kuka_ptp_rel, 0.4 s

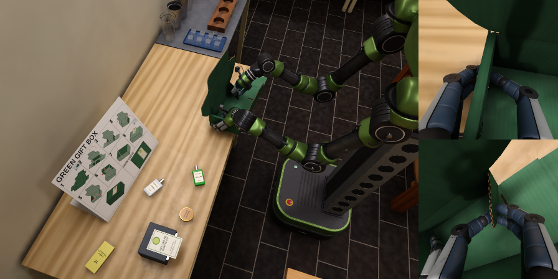R joints -13 16 104 22 -73 137, 636 -66 914, 31 -1 -95, -57 -80 -18, 0, tips 0 5 142, 12 20 145, -12 20 144. L joints -4 14 99 36 -78 80, 677 125 886, 63 4 -78, -4 -100 -8, 3, tips 0 10 142, 12 -10 147, -12 -11 147. Torso joints 577. Base. Camera 492 935 2089, 14 -51 -85, -95 -30 3

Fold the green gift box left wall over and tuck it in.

R: PTP_REL {A1 -0.02, A2 -0.11, A3 0.23, A4 -0.03, A5 -0.06, A6 0.04}
L: PTP_REL {A1 0.09, A2 0.75, A3 -0.24, A4 0.04, A5 -1.50, A6 1.20}
L: GRIP(0.0)
L: SET_thumb({thumb_x 0.0, thumb_y 1.2, thumb_z 1.7})
L: SET_index({index_x 0.0, index_y 1.0, index_z -0.7})
L: SET_middle({middle_x 0.0, middle_y 2.5, middle_z -1.6})
